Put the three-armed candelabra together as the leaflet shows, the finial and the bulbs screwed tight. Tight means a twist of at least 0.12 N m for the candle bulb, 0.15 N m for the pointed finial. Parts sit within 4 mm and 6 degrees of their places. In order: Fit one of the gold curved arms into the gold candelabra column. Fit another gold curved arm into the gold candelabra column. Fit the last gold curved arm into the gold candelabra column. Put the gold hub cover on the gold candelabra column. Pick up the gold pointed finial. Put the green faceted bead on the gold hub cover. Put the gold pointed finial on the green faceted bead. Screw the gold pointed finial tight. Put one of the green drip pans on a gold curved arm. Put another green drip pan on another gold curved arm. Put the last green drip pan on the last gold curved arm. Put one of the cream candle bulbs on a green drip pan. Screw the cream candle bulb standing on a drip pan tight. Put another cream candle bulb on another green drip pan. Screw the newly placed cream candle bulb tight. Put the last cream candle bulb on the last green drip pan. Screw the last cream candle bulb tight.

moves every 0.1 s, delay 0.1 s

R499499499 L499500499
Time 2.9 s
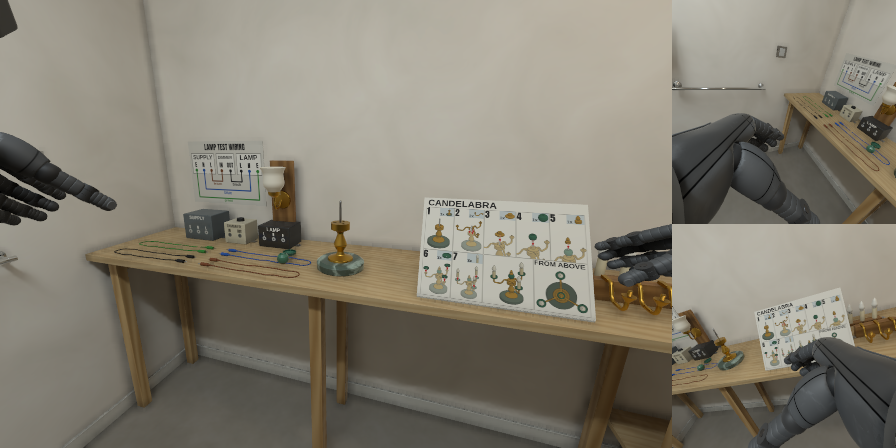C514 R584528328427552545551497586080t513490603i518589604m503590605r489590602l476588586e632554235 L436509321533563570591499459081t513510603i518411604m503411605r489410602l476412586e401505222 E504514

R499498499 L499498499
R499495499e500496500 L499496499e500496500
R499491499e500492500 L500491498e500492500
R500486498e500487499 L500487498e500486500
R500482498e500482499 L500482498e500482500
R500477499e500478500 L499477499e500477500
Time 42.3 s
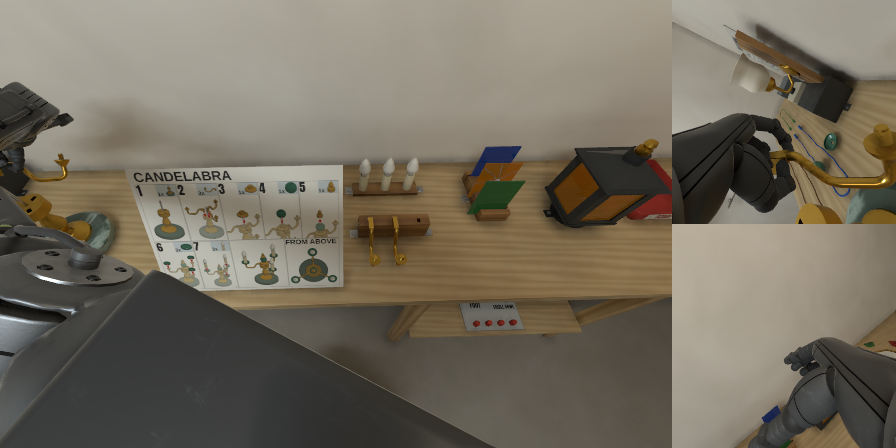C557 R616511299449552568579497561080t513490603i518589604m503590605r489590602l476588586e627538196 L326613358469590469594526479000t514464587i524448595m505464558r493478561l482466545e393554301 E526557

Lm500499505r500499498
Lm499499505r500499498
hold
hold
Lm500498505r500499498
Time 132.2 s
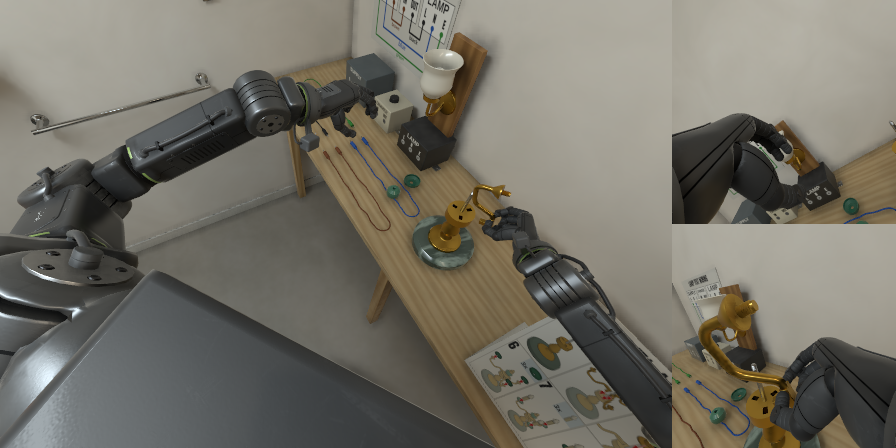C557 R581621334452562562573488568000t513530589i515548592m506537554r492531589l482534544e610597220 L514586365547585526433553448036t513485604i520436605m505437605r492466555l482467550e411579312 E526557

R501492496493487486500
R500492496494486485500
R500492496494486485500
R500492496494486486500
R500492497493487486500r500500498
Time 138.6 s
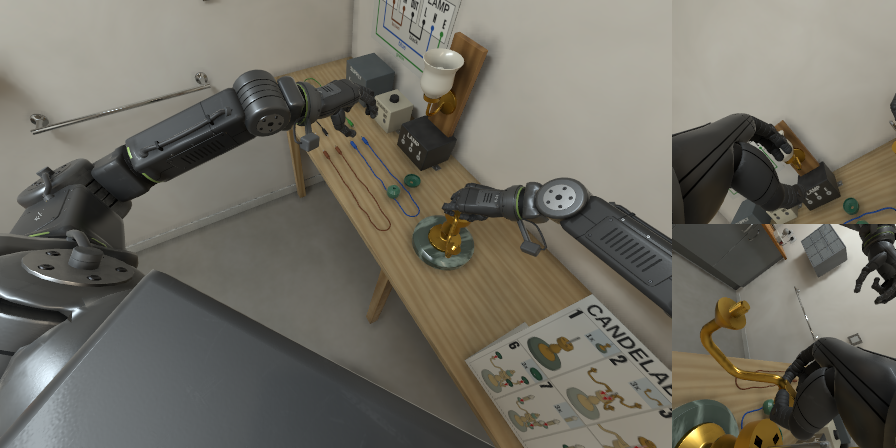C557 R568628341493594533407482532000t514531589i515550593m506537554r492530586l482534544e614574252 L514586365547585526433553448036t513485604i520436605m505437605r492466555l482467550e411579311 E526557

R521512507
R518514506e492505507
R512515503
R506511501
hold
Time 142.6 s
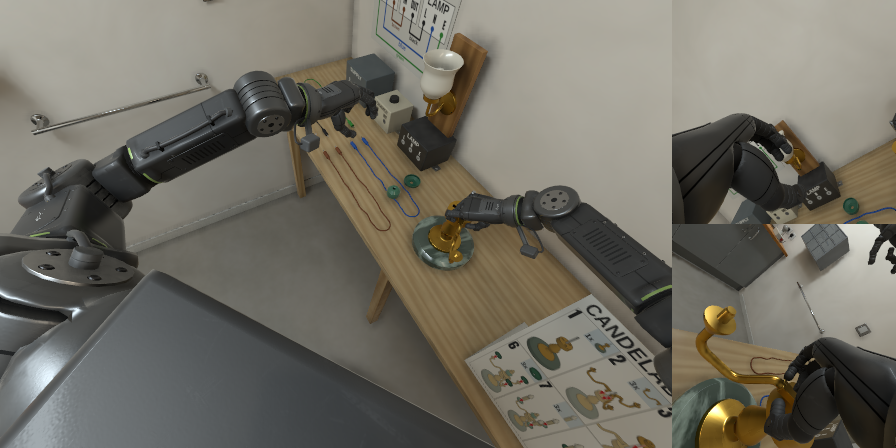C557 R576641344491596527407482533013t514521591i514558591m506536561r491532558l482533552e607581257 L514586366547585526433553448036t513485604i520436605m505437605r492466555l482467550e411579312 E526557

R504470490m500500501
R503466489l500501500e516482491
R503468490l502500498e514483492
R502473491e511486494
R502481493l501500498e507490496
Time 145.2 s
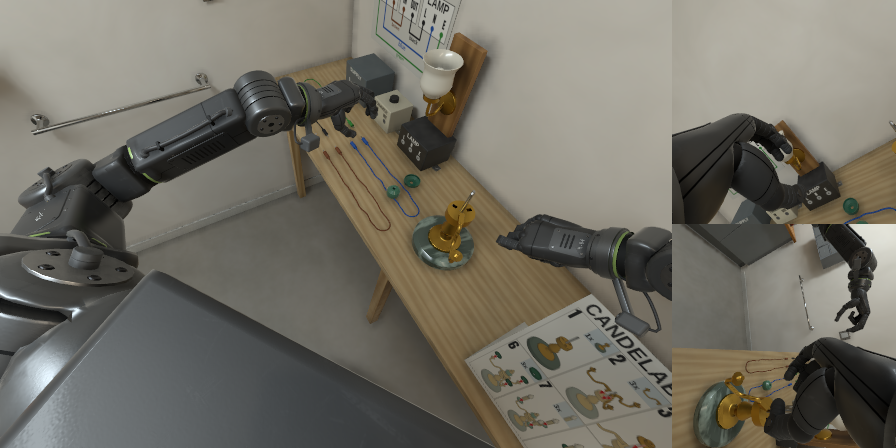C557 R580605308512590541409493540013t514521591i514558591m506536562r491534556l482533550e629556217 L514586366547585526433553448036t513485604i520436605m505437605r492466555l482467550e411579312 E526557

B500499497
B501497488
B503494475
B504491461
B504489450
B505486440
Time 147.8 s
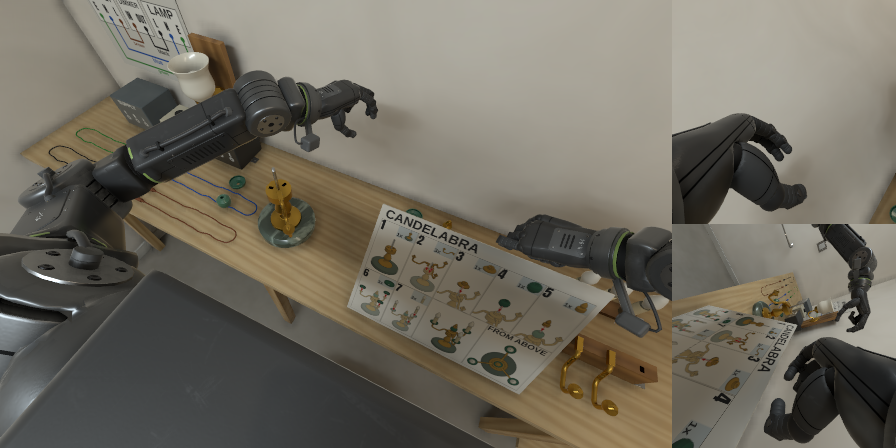C557 R580605308512590541409493540013t514521591i514558591m506536562r491534556l482533550e629556217 L514586366547585526433553448036t513485604i520436605m505437605r492466555l482467550e411579312 E526557

R505495496
R512491493
R524487491
R535485492
R549486495
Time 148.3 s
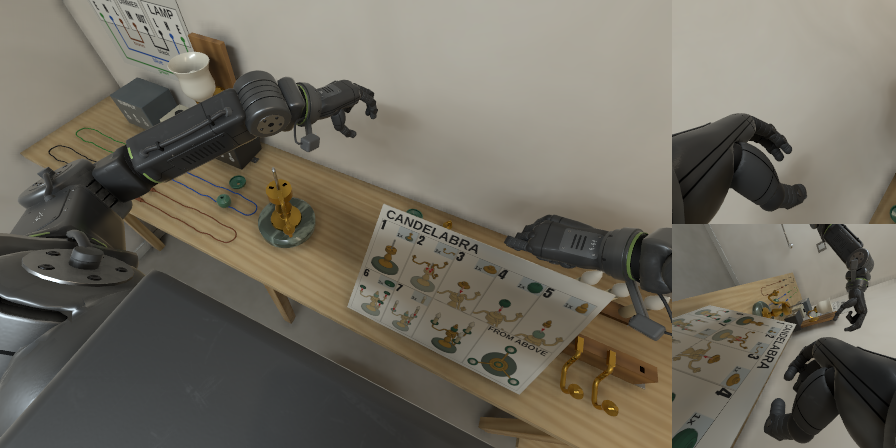C557 R583603306512590541409494540013t514521591i514558591m506536562r491534556l482533550e629555213 L514586366547585526433553448036t513485604i520436605m505437605r492466555l482467550e411579312 E526557

R560488498
R568494497
R571500492
R565511476
R555520461
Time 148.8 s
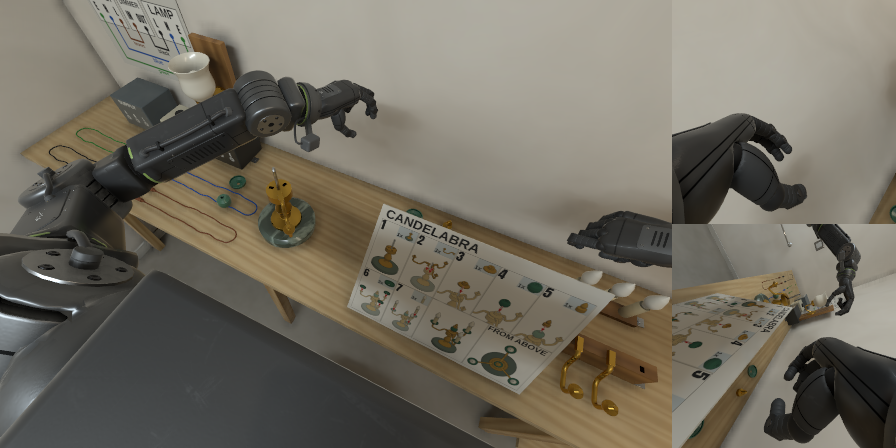C557 R606600305511591541409493540013t514521591i514558591m506536562r491534556l482533550e629553207 L514586366547585526433553448036t513485604i520436605m505437605r492466555l482467550e411579312 E526557

R541530448500501499500
R530537444
R522546448
R518552455
R515557466
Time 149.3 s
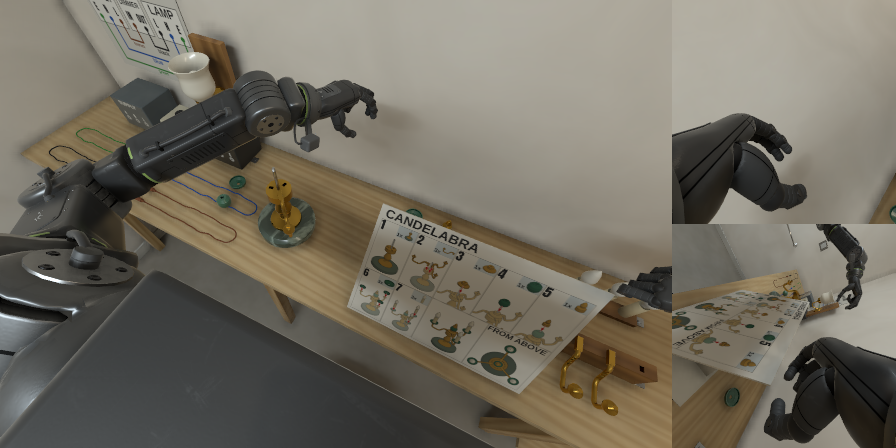C557 R624612288512590541409493541013t514521591i514558591m506536562r491534556l482533550e626551194 L514586366547585526433553448036t513485604i520436605m505437605r492466555l482467550e411579312 E526557

R513560474
R512561482
R510560486
R509556490e502520519
R507549492
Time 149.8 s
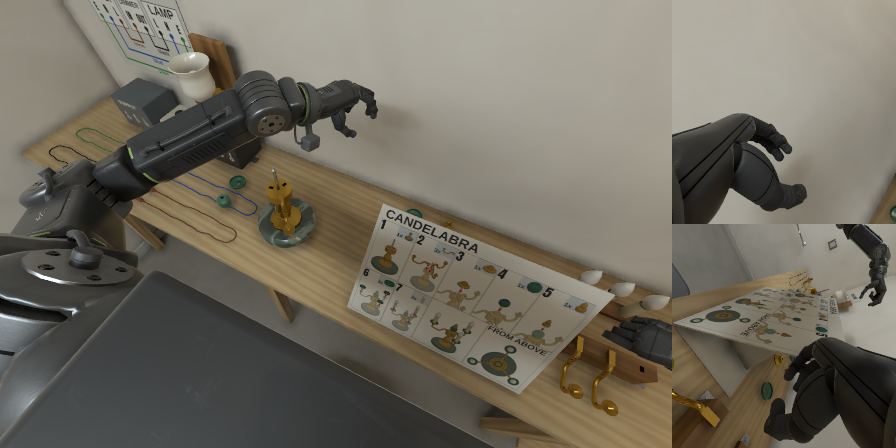C557 R630636277511590541409493541013t514521591i514558591m506536562r491534556l482533550e626556194 L514586366547585526433553448036t513485604i520436605m505437605r492466555l482467550e411579312 E526557

R506538495
R504528496
R502517497
hold
hold
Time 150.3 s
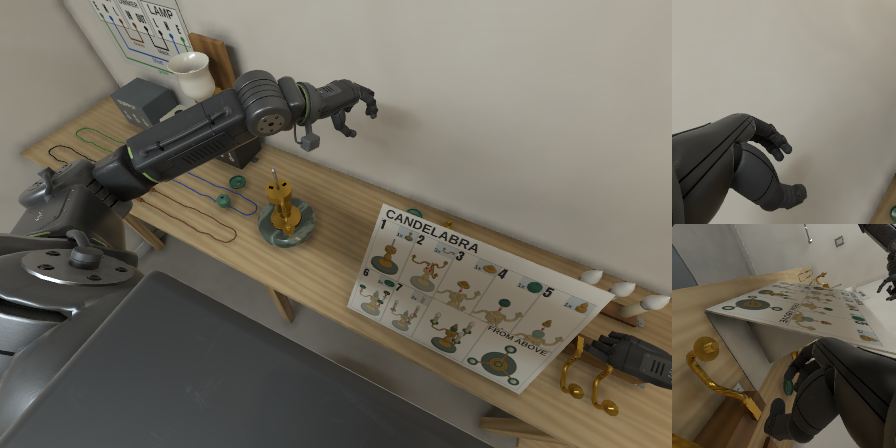C557 R632650275512590541409493541013t514521591i514558591m506536562r491534556l482533550e626563201 L514586366547585526433553448036t513485604i520436605m505437605r492466555l482467550e411579312 E526557

hold
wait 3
R498499500
hold
hold
hold
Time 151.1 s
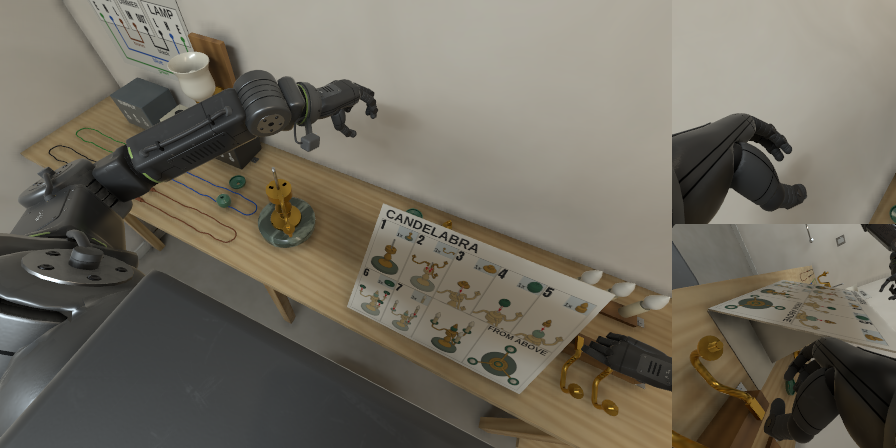C557 R632652275512590541409494541013t514521591i514558591m506536562r491534556l482533550e626563201 L514586366547585526433553448036t513485604i520436605m505437605r492466555l482467550e411579312 E526557

hold
R500507501502501499500e497510499
R501515504504501499500e495518502
R502523506506502499500e493526505
R502527509506502499500e492530510
R503527510e491531512
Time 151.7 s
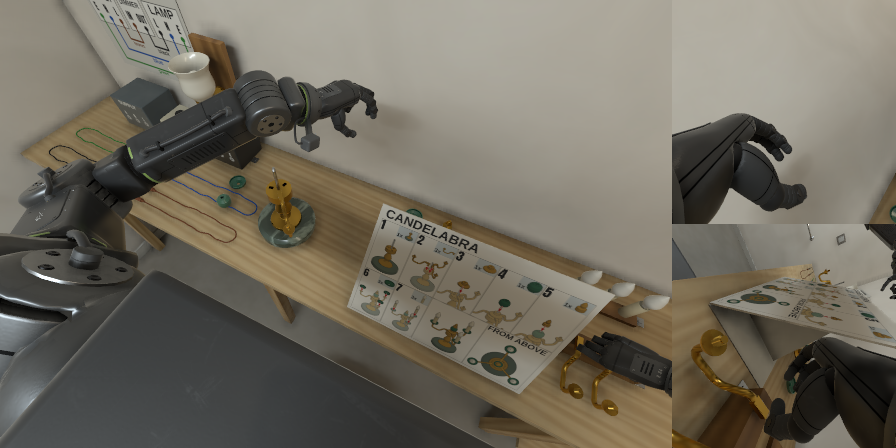C557 R633656277513589544409493542013t514521591i514558591m506536562r491534556l482533550e625568201 L514586366547585526433553448036t513485604i520436605m505437605r492466555l482467550e411579312 E526557

R502525511e491529514
R502520510e492524513
R501515507501500499500
R501509504
hold
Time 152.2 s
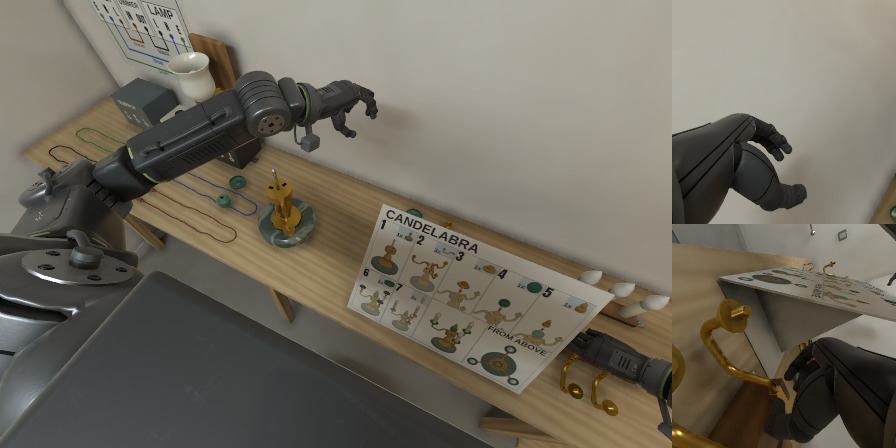C557 R634665281514587547410492542013t514521591i514558591m506536562r491534556l482533550e622578206 L514586366547585526433553448036t513485604i520436605m505437605r492466555l482467550e411579312 E526557

R500501500
hold
hold
R499500499t501505500i501495500
R499501499
Ri500495500
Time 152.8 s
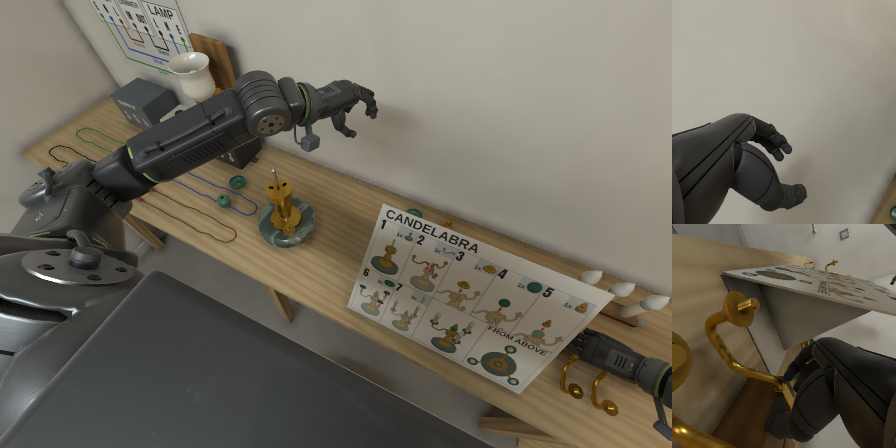C557 R634667281514587547410492542012t514522591i515557591m506536562r491534556l482533550e621580207 L514586366547585526433553448036t513485604i520436605m505437605r492466555l482467550e411579312 E526557

Ri500495500
R499500499i500495500
Rt500496500i501495500
Ri501495500
Ri501495500
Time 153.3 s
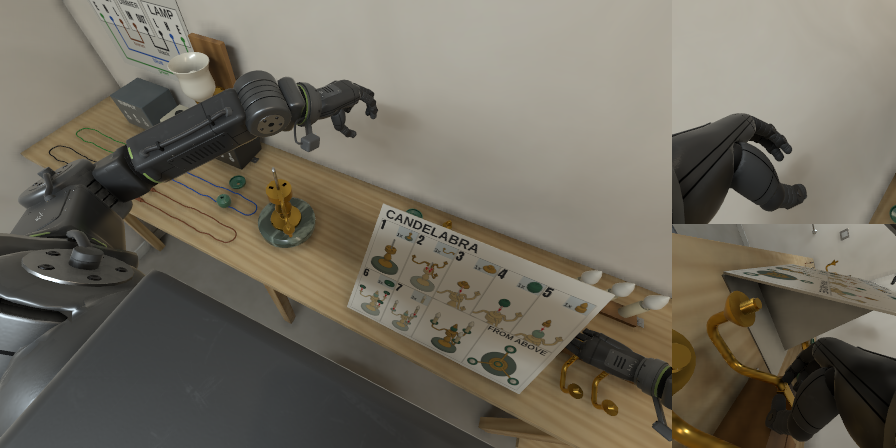C557 R634667281514587547410492542005t515524591i515549592m506536562r491534556l482533550e621580207 L514586366547585526433553448036t513485604i520436605m505437605r492466555l482467550e411579312 E526557

R499499499t500504498i500498498
Rt501511496i501494495m500500498r500500498l500500498
Rt501515494i502489492m500500497l501500498
Rt501513494r500500497
Rt502514494i503487492m500500497l501501498
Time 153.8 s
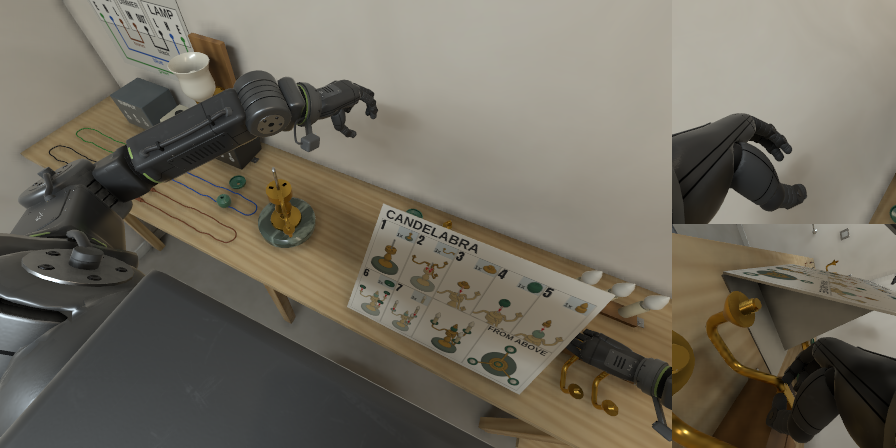C557 R634667281514587547410492542003t515526590i516547591m506536561r491534554l482533549e621580207 L514586366547585526433553448036t513485604i520436605m505437605r492466555l482467550e411579312 E526557

Ri502486492m500500497r500500498
Rr500500498l500500498
Rt502514493i503486491m500500497r500500498l500500498
hold
Rm500500497r500500498l500500498
Rr500500505
Rm500500499
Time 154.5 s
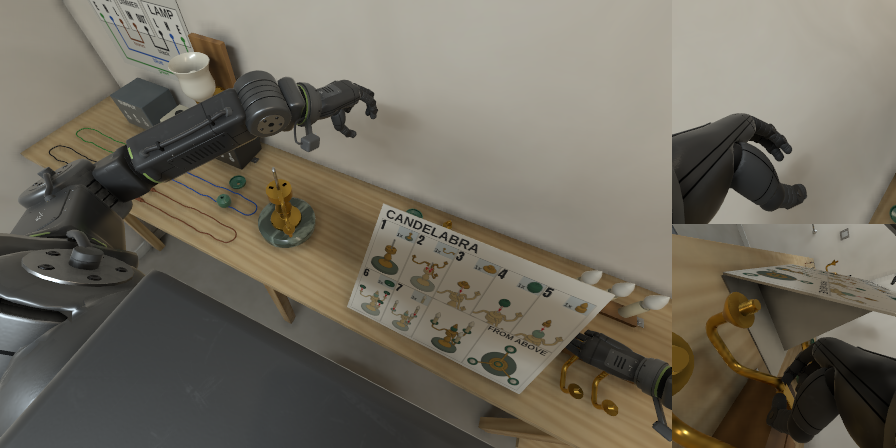C557 R634667281514587547410492542002t515526590i516547592m506536555r491534550l482534545e621580207 L514586366547585526433553448036t513485604i520436605m505437605r492466555l482467550e411579312 E526557

Rr499500505
Rr499501505
Rr499501506
hold
Rr500501506
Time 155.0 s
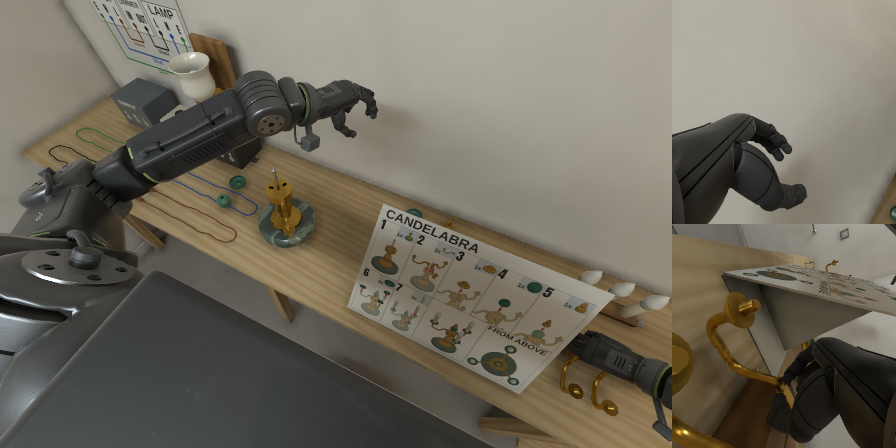C557 R634667281515587547410492542002t515526590i516547592m506536554r491534558l482534544e621580207 L514586366547585526433553448036t513485604i520436605m505437605r492466555l482467550e411579312 E526557

Rr500502506
hold
hold
Rr501496500
hold
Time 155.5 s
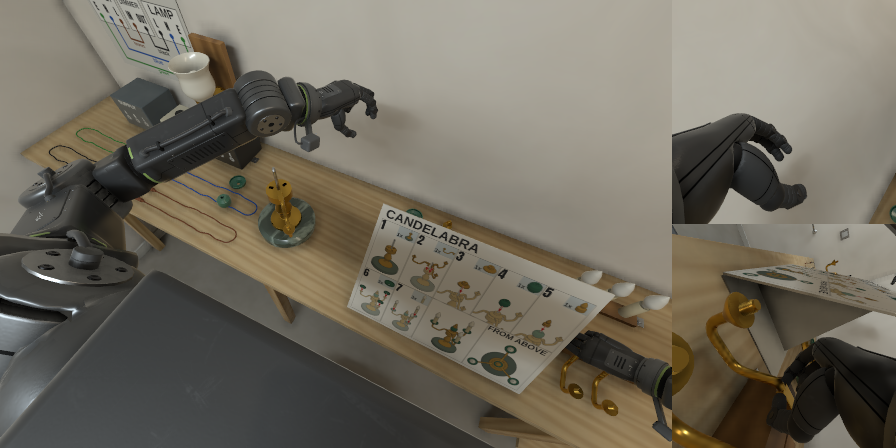C557 R634667281515587547410492542002t515526590i516547592m506536554r491536566l482534544e621580207 L514586366547585526433553448036t513485604i520436605m505437605r492466555l482467550e411579312 E526557

Rr501496500
Rr500498501
Rr500498502
Rr500499502
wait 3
Rr500499503
hold
Rr500499503
Rr500500503
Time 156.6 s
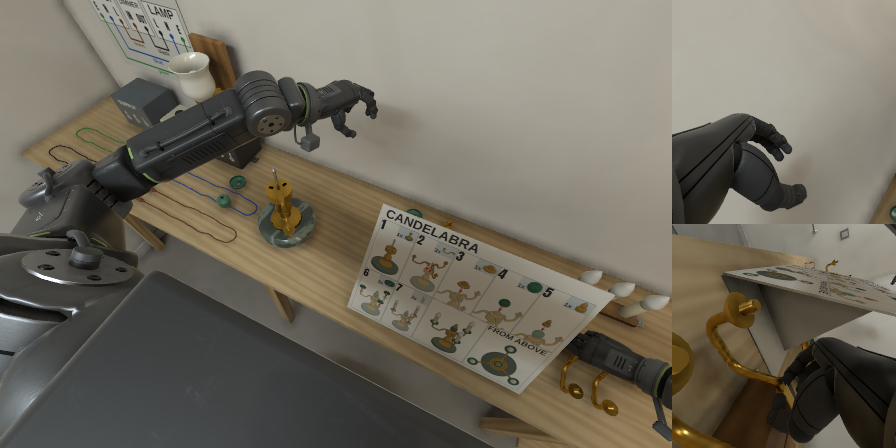C557 R634667281515587547410492542002t515526590i516547592m506536554r492530570l482534544e621580207 L514586366547585526433553448036t513485604i520436605m505437605r492466555l482467550e411579312 E526557

Rr500500503
Rr500500503
hold
hold
hold
Rr500500503
hold
Rr500500503
Rr500500503
Rr500500503
Rr500500503
hold
hold
hold
Rr500501503
hold
Rr500501503
Rr500501503
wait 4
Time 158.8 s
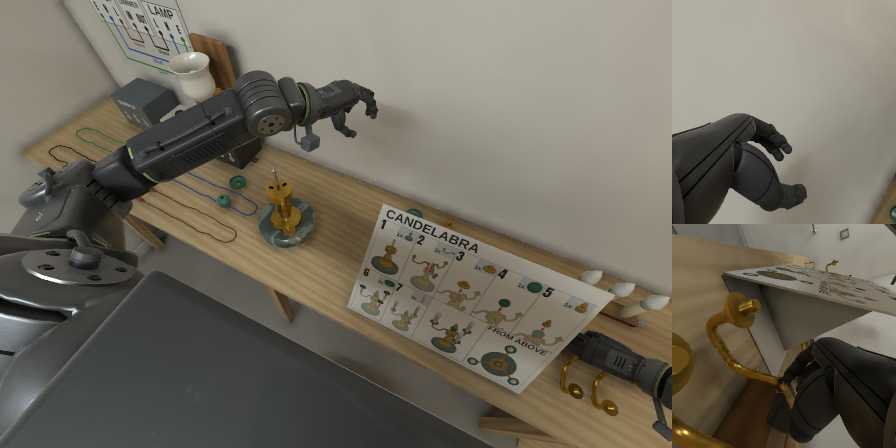C557 R634667281515587547410492542002t515526590i516547592m506536554r492531587l482534544e621580207 L514586366547585526433553448036t513485604i520436605m505437605r492466555l482467550e411579312 E526557

hold
R499496499e499501497
R499491499e500499494
R499487499e501496492
R499483499e502493492
R499479499e503491491
R500476500e503489490
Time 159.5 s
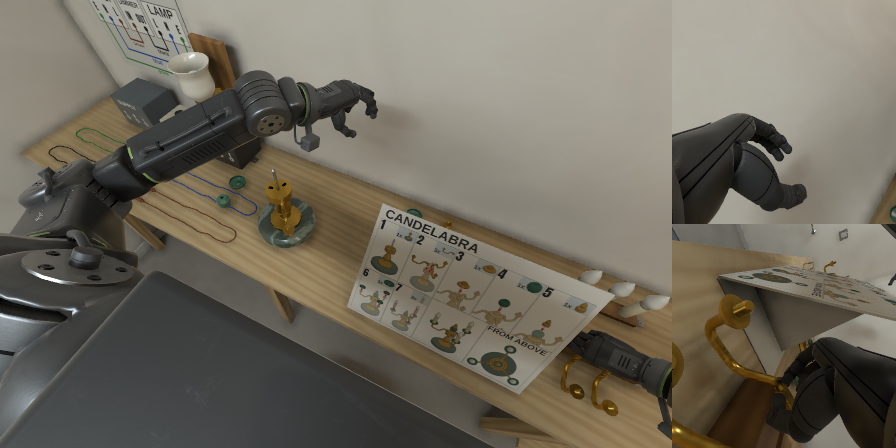C557 R634664281514587547410492542002t515526591i516546592m506536554r492531587l482534544e621579204 L514586366547585526433553448036t513485604i520436605m505437605r492466555l482467550e411579312 E526557

R500475500e504488490
R499477500i501491495r500501503
R499483499r500502504
R499490499
Ri502490494r499504504
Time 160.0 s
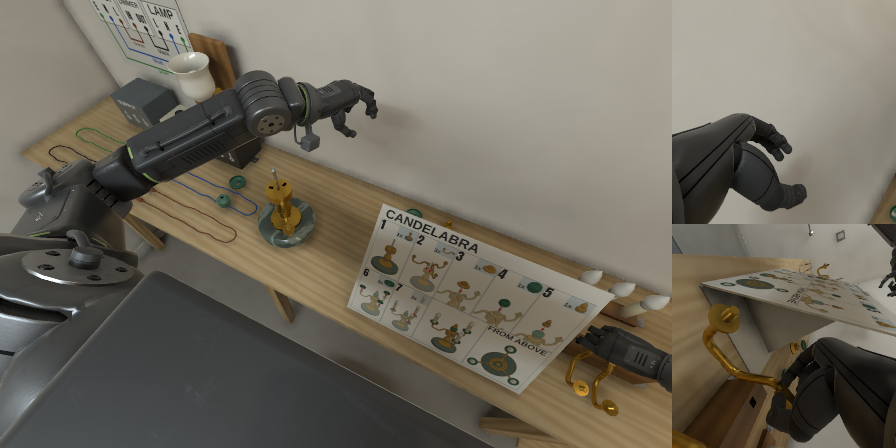C557 R634655281515587547410492542002t515527591i515547593m506536554r492530587l482534544e623574200 L514586366547585526433553448036t513485604i520436605m505437605r492466555l482467550e411579312 E526557

Rr499504503
hold
hold
R499491499 L492498498498501501500
R499482499499501500500 L483497497495501502500
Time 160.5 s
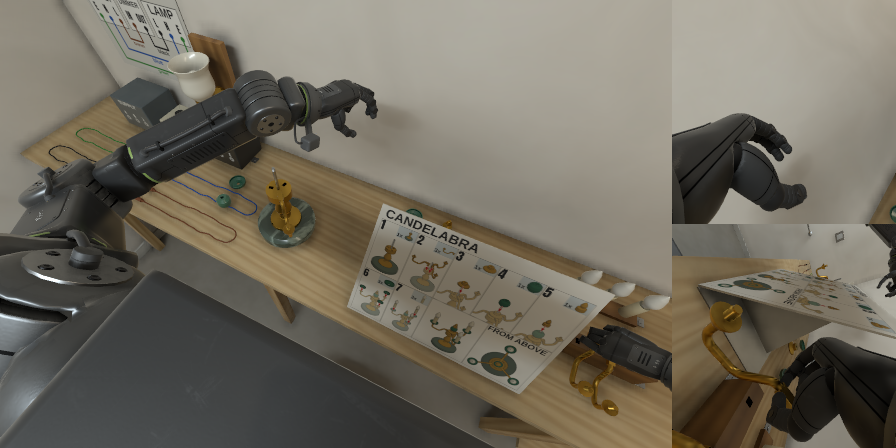C557 R634655281515587547410492542002t515527591i515547593m506536554r491532589l482534544e623573200 L514586366547585526433553448036t513485604i520436605m505437605r492466555l482467550e411579312 E526557

R499469499499502500500 L470496496492502503500
R498459499499503501500 L459496495488503505500
R498451499499503501500 L447495494484504506500
R499445500499503501500 L437493494481504508500
R499442500499503501500 L429492493479505509500
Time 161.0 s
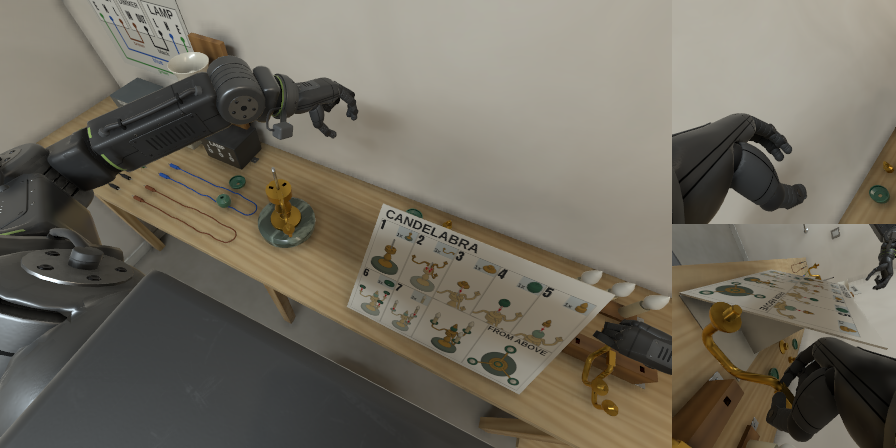C557 R634645281515587546411492544002t515527591i515547593m506536554r491532589l482534544e624565196 L504586364544588516430545445036t513485604i520436605m505437605r492466555l482467550e402568309 E526557

R499441500499503501500 L426491492478506509500
R498441500499504501500 L426491492477506509500
R497441500498504501500 L429490492478506508500
R493442502498505501500 L437491492480505507500
R488443505498507502500 L446493493483505506500
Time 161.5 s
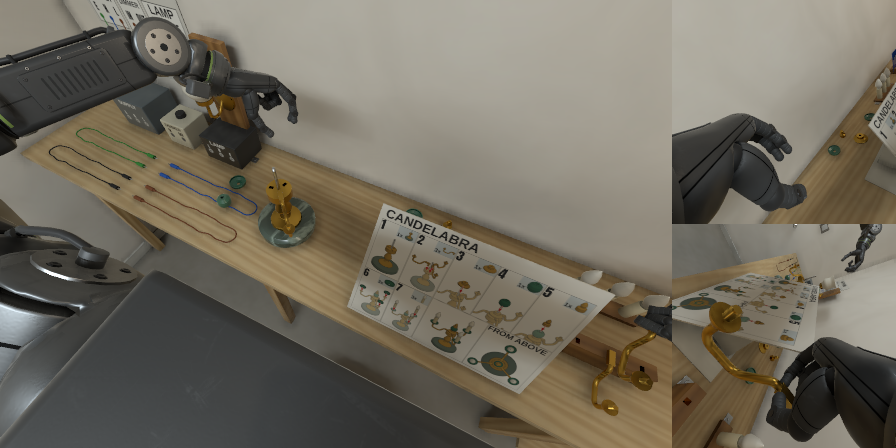C557 R634620282517588544413493550002t515527591i515547593m506536554r491533589l482534544e625551190 L474583360532593484422516440036t513485604i520436605m505436605r492466555l482467550e391547299 E526557

R479448510498509502500 L458495494487504505500
R470456515497511503500 L469496495490503504500
R460469520496513503500 L481498496
R453481523496515503500
R449490525496516504500
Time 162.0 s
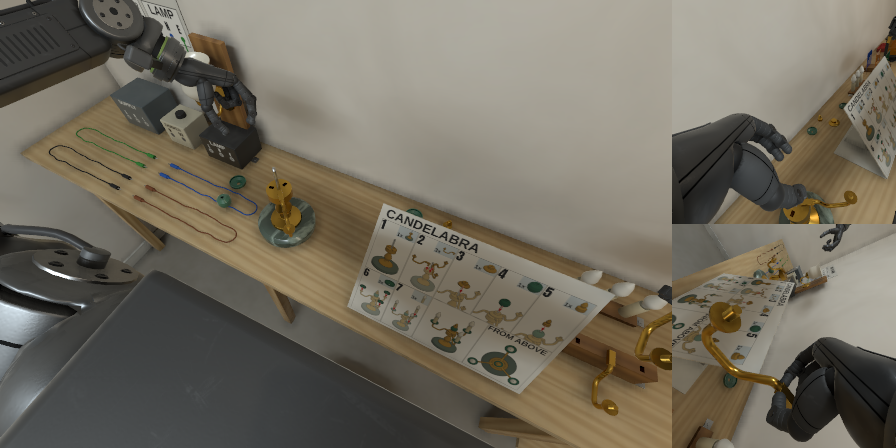C557 R627601285520590538419493559002t515527591i515547593m506536554r491533589l482534544e624544187 L458581358526591467418502442036t513485604i520436605m505436605r492466555l482467550e390540296 E526557

R447495525497516504500
R447497526497516504500
R447498526497516504500e506537536
R447498526497516504500e505539542
R447498526498517504500
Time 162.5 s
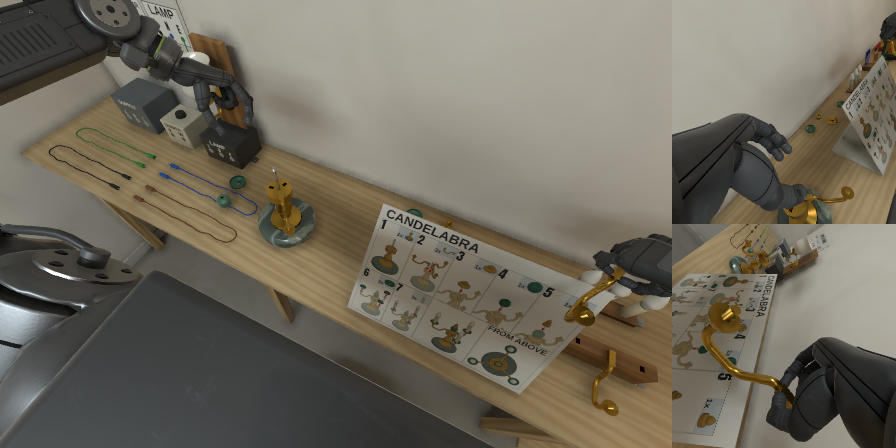C557 R607599295523593528434494575002t515527591i515547593m506536554r491533589l482534544e627555195 L456581358524591465418500443036t513485604i520436605m505436605r492466555l482467550e390540296 E526557

R449500526498517505500
R451503525497518505500
R459509520497518506500
R468513515498518505500
R480515508498515504500
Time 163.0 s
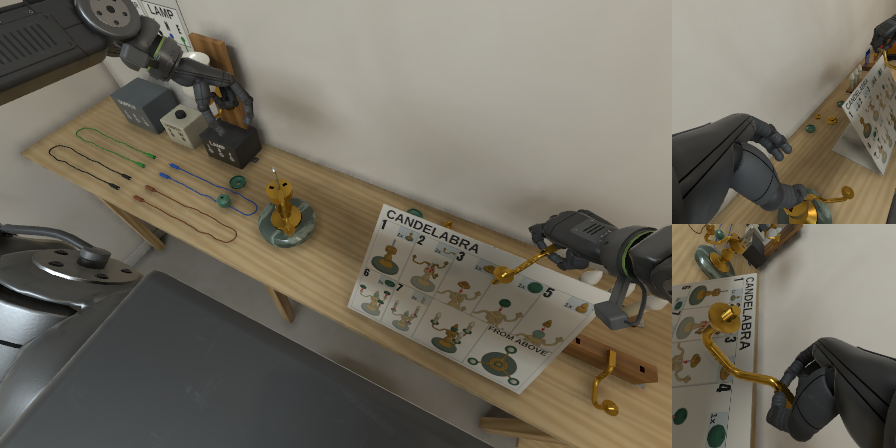C557 R585600306523596517456495590002t515527591i515547593m506536554r491533589l482534544e625572216 L456581358524591465418500443036t513485604i520436605m505436605r492466555l482467550e390540296 E526557

R490514503499511503500 L500499498
R496510500
R499506499500503501500
hold
hold
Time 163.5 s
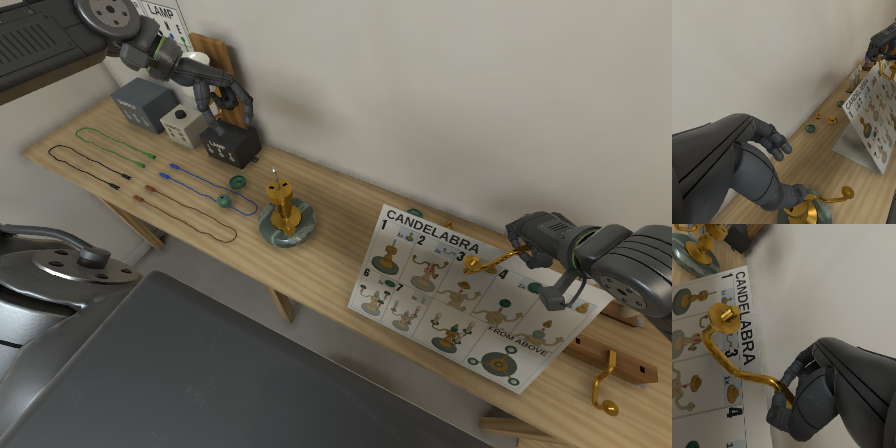C557 R580605308521597512470495595002t515527591i515547593m506536554r491533589l482534544e622579222 L456581358524591465418500443036t513485604i520436605m505436605r492466555l482467550e390540296 E526557

hold
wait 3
R501499498 L501499497
R502499497
hold
R501499498
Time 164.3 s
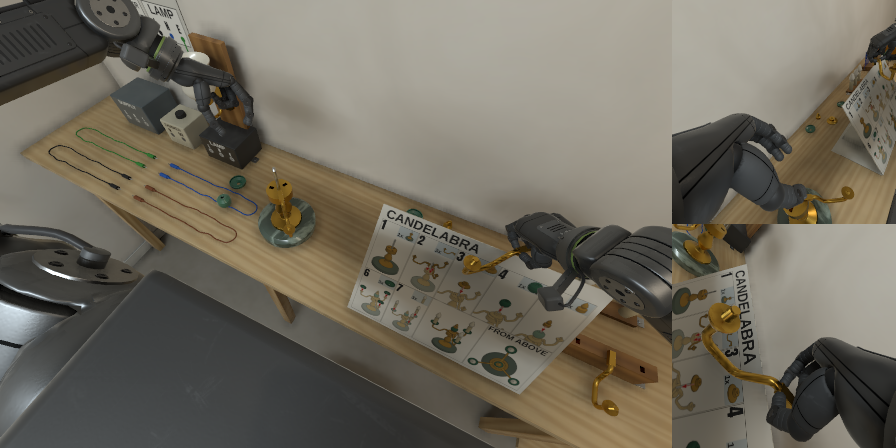C557 R580606308521597512470495595002t515527591i515547593m506536554r491533589l482534544e622579222 L457581357524591465418500443036t513485604i520436605m505436605r492466555l482467550e390540296 E526557

hold
hold
B500501499
B498506497
B496512494
B494519491
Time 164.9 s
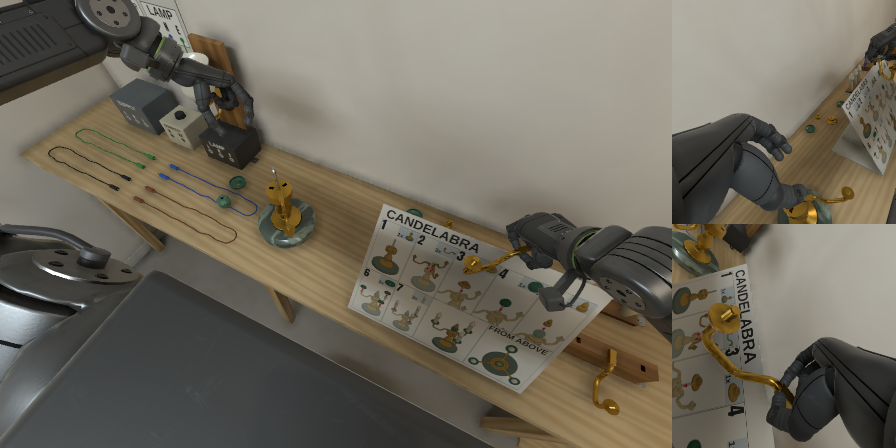C557 R580606308521597512470495595002t515527591i515547593m506536554r491533589l482534544e622578221 L456581357524591465418500443036t513485604i520436605m505436605r492466555l482467550e389540296 E526557

B492525488
B490532485
B488537482
B487542479
B486547477
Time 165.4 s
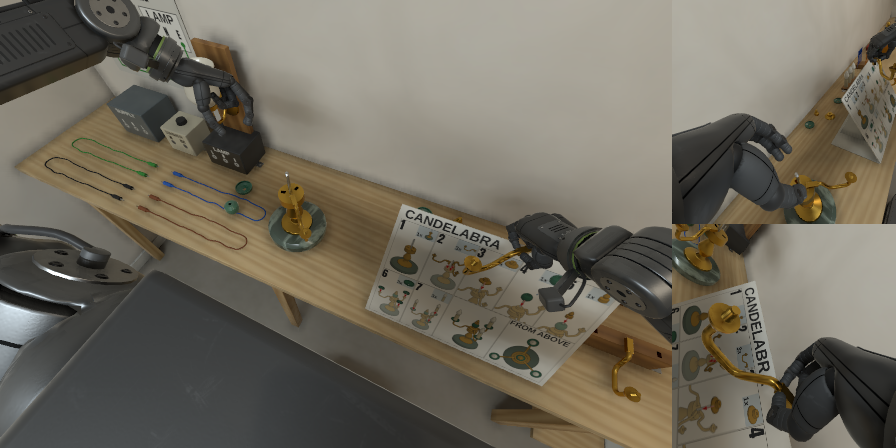C557 R580606308521597512470495595002t515527591i515547593m506536554r491533589l482534544e624578222 L457581357524591465418500443036t513485604i520436605m505436605r492466555l482467550e391540295 E526557

B484552475
B483556473
B482559471
R498499499 B481562470
B481564469
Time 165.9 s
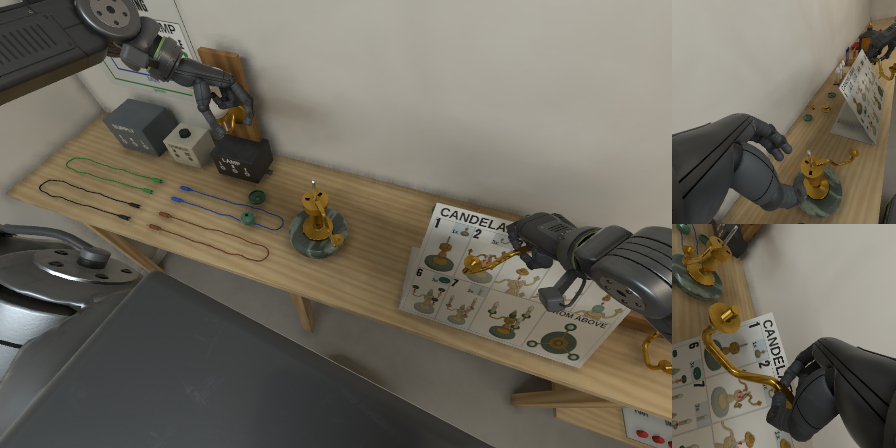C557 R580606308521597512470495595002t515527591i515547593m506536554r491533589l482534544e622578222 L457581357524591465418500443036t513485604i520436605m505436605r492466555l482467550e390540296 E526557

B481565469
B480565468
B480565468
B481565468
B481564469
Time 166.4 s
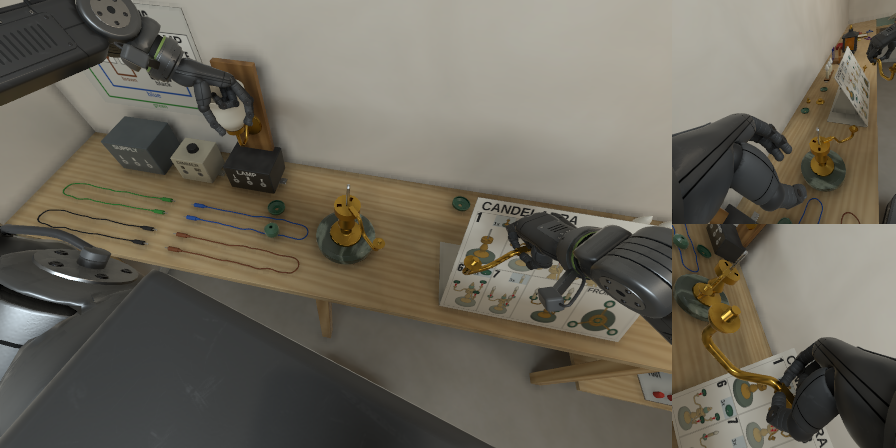C557 R580606308521597512470495595002t515527591i515547593m506536554r491533589l482534544e626579223 L457581357524590465418500443036t513485604i520436605m505436605r492466555l482467550e393540294 E526557

B481562470
B482559471
B484556473
B485552475
B485548477
